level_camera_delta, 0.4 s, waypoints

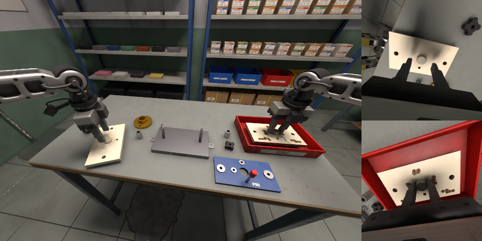R 385 348 349, 0 100 0, 99 0 -13, 28. L -291 329 315, 0 100 0, -23 0 97, 50. Base. Head 1 40. Camera 400, 0 64 76, 100 0 0

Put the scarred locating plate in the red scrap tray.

R499521500500500500472 L500500500500500500500 B500500500
